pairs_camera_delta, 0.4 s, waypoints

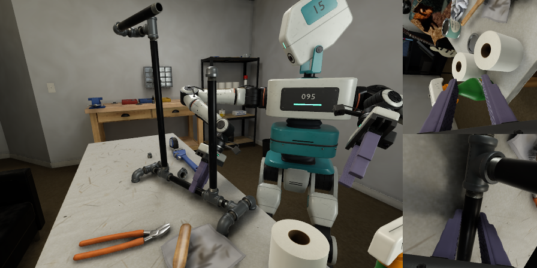R -22 208 730, -43 89 -11, -57 -37 -73, 26. L 328 93 429, -62 68 -39, 13 59 80, 40. Camera 424, -2 -96 -26

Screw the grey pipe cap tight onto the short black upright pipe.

R: position x=-89 y=-14 z=+69 rotation rx=+0.8 ry=+2.7 rz=+1.4 grip=-26 | L: position x=+0 y=+0 z=+1 rotation rx=+0.0 ry=+0.0 rz=-0.1
